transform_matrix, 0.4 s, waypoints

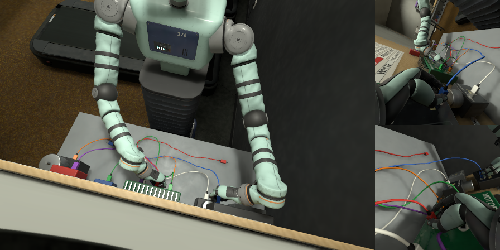R 535 58 101, 32 -1 -95, 1 100 0, 10, tips 14 28 105, 22 50 106, 3 51 105. L 549 298 244, 29 -5 -96, 6 100 -4, 10, tips 14 -28 104, 19 -50 106, 5 -50 105. Base. Camera 625 134 960, -42 -1 -91, -21 97 9
right matrix: -0.948 0.010 0.317 0.535 0.009 1.000 -0.006 0.058 -0.317 -0.003 -0.948 0.101; gripper: 0.010; thumb: 0.014 0.028 0.105; index: 0.022 0.050 0.106; middle: 0.003 0.051 0.105
left matrix: -0.955 0.056 0.290 0.549 0.043 0.998 -0.052 0.298 -0.292 -0.038 -0.956 0.244; gripper: 0.010; thumb: 0.014 -0.028 0.104; index: 0.019 -0.050 0.106; middle: 0.005 -0.050 0.105
base: 0.000 0.000 0.000

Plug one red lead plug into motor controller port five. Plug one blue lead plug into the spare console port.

right matrix: -0.944 0.016 0.331 0.546 0.015 1.000 -0.006 0.054 -0.331 -0.001 -0.944 0.099; gripper: 0.000; thumb: 0.017 0.061 0.088; index: 0.017 0.032 0.098; middle: 0.004 0.034 0.097
left matrix: -0.955 0.053 0.290 0.560 0.040 0.998 -0.051 0.300 -0.292 -0.037 -0.956 0.241; gripper: 0.000; thumb: 0.017 -0.058 0.088; index: 0.017 -0.033 0.099; middle: 0.005 -0.033 0.096
